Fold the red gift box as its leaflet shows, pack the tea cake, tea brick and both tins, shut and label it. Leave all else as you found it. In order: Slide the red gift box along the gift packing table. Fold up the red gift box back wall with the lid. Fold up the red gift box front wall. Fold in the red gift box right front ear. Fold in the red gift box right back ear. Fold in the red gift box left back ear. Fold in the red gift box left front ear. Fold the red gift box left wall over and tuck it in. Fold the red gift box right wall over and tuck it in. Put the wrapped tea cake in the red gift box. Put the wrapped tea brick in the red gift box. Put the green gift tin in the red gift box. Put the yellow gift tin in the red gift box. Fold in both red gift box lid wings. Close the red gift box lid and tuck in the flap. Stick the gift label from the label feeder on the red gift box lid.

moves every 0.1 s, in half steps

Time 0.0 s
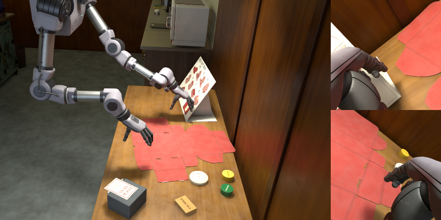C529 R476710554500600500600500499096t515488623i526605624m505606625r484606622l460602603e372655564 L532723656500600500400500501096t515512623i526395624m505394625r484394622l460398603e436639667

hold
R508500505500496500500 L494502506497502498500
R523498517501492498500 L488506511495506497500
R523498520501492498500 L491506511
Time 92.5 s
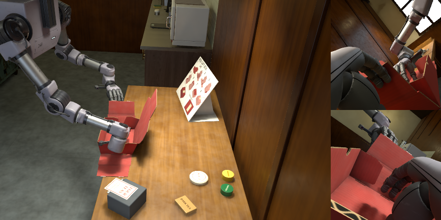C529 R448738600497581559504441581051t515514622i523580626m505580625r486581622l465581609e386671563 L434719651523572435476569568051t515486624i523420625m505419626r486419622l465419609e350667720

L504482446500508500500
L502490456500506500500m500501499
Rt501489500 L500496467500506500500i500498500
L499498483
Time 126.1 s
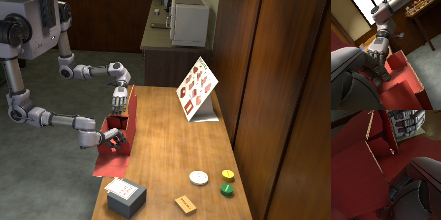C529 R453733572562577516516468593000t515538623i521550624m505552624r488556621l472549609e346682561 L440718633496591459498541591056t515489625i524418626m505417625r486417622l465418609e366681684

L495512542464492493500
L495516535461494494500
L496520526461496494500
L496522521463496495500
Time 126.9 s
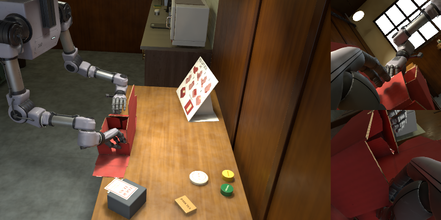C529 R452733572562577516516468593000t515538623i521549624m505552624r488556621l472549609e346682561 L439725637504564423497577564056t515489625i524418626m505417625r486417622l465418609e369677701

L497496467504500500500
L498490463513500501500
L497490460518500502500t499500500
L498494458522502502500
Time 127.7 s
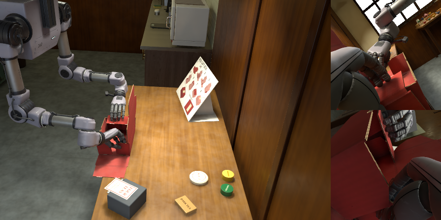C529 R453733572562577516516468593000t515538623i521550624m505552624r488555621l472549609e346682561 L438728626497586449498551586058t515491624i524418626m505417625r486418622l465418609e365682684

L501522487537506512500t500498500
L500522488536506514500t500494500i500503500m500502500r500503500l501503500
L499522490535506513500t501493500i500504500r501506500l501505500
L500518493530506509500t501493500i500504500m500503500
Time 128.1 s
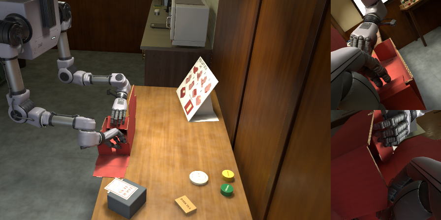C529 R453733572562577516516468593000t515538623i521550624m505552624r488555621l472549609e346682561 L439732624487595472497528596051t515486625i523421626m505419625r486421622l465421609e368682670

L499512494519504507500t501493500i500504500m500504500r500501500l501504500
Lr500501500l501504500
L498502499502500501500t500496500m500503500l501504500
L498502499t500498500
Lm500501500
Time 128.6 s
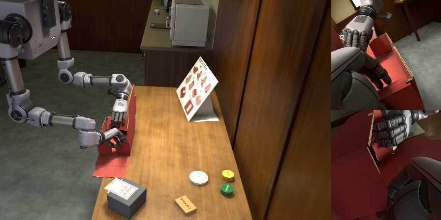C529 R453733572562577516516468593000t515538623i521550624m505552624r488555621l472549609e346682561 L439733624485596478498522597047t515484625i523424626m505422625r486422622l466426609e370682665

L498506499506500502500t501488498i500505499m500503499r500501500
L501510498517498506500t501487498
L499510497520498510500t501485497i499507499m500506499r500502500l500502500
L499510497520500510500t500486497i500507499m500506499r500503500l501503500
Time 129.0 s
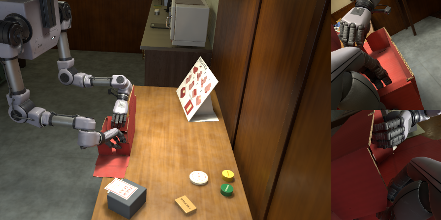C529 R453733572562577516516468593000t515538623i521550624m505552624r488555621l472549609e346682561 L439735625481597487496513599038t516479624i523428625m505425624r487423622l467427609e371681661

L498508499520500510500t500486497i499507499m500506499l501504500
L499508497517500511500t500487498i500507499m500505500r500502500
L498508499515500510500t500486498i500506499m500505500r500502500l501503500
L500506500512500508500t501485497i500506499m500504500r500503500l501503500
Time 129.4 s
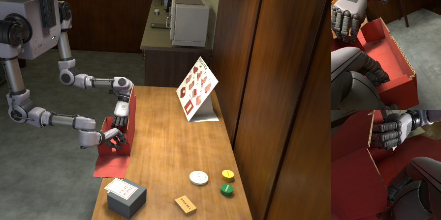C529 R453733572562577516516468593000t515538623i521550624m505552624r489555621l472549609e346682561 L439736626474597499496499600024t516472623i522434624m505431624r487426622l467431609e375680656

Rt505522491m500494497r499497499 L498506499508500505500t500485496i500507498m500505499l501504500
L498504499505500503500t500485496i500507499m500505499r500503499l501504500
L497504498t500485495i500507498m500505499r500503499
L498502499t501485496i500507499m500504500l501503500
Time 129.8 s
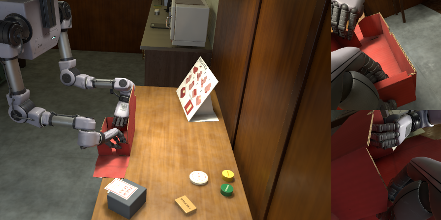C529 R453733572562577515516468593000t515538623i521550624m505552624r489555621l472549609e346682561 L438737627471596504496495600013t516466622i522440623m505437623r487430621l468435609e376679655

Lt501484495i500507498m500504499
Lt501484495i499508498m500504499r500501500l501503500
L499502494t500483494i499509497m500505499r500502500l501503500
Lt500483494i499510497m500505499l501503500
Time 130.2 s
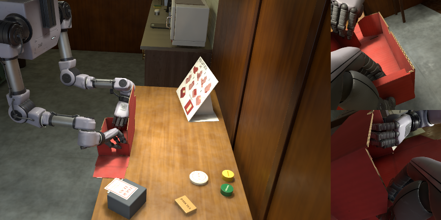C529 R453733572562577515516468593000t515538623i521550624m505552624r489554621l472549609e346682561 L438737627471596504496494600006t516462622i521442623m505440623r487431621l469438609e376679655

Lt501481493i499510497m500505499r500502500
Lt501480492i499511496m500505498r500502500
Lt501478491i499512495m500506498l500502500
Rt504518493i499483491m500496498r500499499 Lt501477490i499513495m500507498r500502500l500502499
Rt501507498i499493497m500498499r500499500 Lt502476490r500502500l500503499
Rt500499500i500501500m500501500r500501500 Lt502475489i499513495m500507497r500502500l499502499
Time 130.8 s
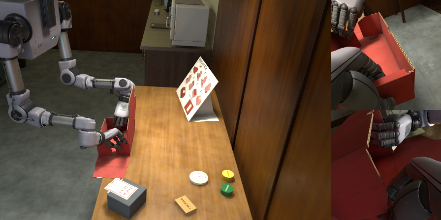C529 R453733572562577515516468593000t515538623i521550624m505552624r489554621l472549609e346682561 L438737627471596504496495600004t515462622i521444624m505442624r488435621l469440609e376679655

Rl500501500 Lt502474488i499514494r500502500l499501500
Rm500501500r500501500l500502500 Lt502473487m500508496r500502500l499501500
Rt501499500i500500499m500501500r500501500 Li499515493r500503500l499501500
Rt501498500i500502500m500503500r500503500l499503500 L499502497500500500500t503471486i499517493m500510496l499502500
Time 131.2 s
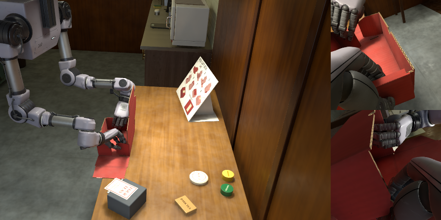C529 R452733572562577516516468593002t514535624i521552625m505554624r488556621l471550609e346682561 L438737627471596504496495600004t515461622i521444624m505442624r488438621l469439609e376679655

Rt501494500i501509500m500508500r499507500l498507500 Lt503470485m500511495r500503499l499502500
Rt501489500i501515500m500511500r499510500l497516501 Lt503469484i499518492r500503499l499503499
Rt501484500i501515501m500513501r499511500l496517500 L499504497i498519491m500512494l499503499
Rt501482500i501513501m500513501r499511501 Lt504468483l498503499
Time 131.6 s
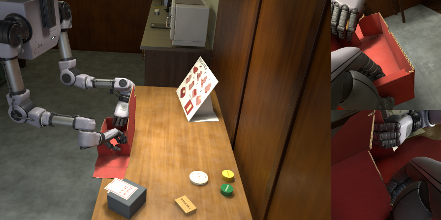C529 R452733572562577516516468593025t515525624i522565625m505565624r488566621l468565610e346682561 L438737627471596504496494600003t515461622i521444624m505442624r488440620l469440609e376679655

Rt501482500i501511501m500511501r499511501l498511499 Lt504467482l498502500
Rt501486499m500507500l498509500 Ll498501500
Lm500512494l498502500
Rt501497500 Lt504467483l498502499
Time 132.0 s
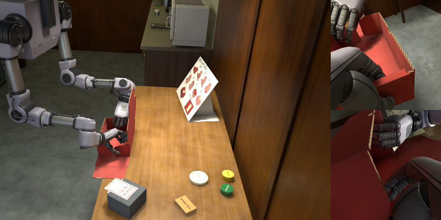C529 R452733572562577516516468593054t515507623i523576626m505576625r487576622l466577610e346682561 L438737627471596504496494600003t515461622i521444624m505442624r488440620l469439609e376679655

Rt501501501 Ll498502499
Rt501503501 Ll497502500
Rt501505501 Lr500502500l497501500
R498500499t501505501 Lt504468483m500513493l497501500
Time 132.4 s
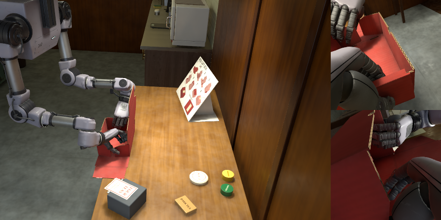C529 R452733572561577516516468593053t515508624i523576626m505576625r487576622l466577610e346682561 L438737627471596504496494600003t515461622i521444624m505442624r488440620l469439609e376679655

R489484495t501506500 Ll497502500
R480466490t501505500 Lr500503499l497502500
R473452487t500504500 Ll497502500
R472446484 Ll497502499
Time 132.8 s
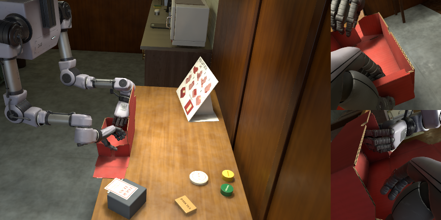C529 R449727571562577516516468593047t516514624i523576626m505576625r487576622l466577610e341682560 L438737627471596504496495600003t515461622i521444624m505442624r488440621l469439609e376679655

R472448484t499502500 Ll496502499
R474454486t499502500 Ll496502500
R477480488505502510500 Ll496500500
R479512489510502521500 Lr500503499l496500500
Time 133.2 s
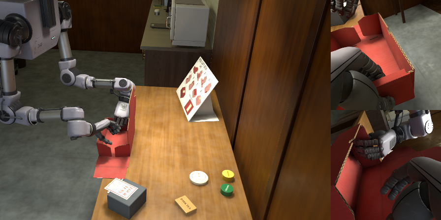C529 R443718568560579516518467593045t515517624i523576626m505576625r487576622l466577610e335681556 L438737626471596504496495600003t515461622i521444624m505442624r488440620l469439609e376679655

R460520496512500526500 Ll496501500
R433514505512498526500
R417510515512496526500
R413510521513496525500
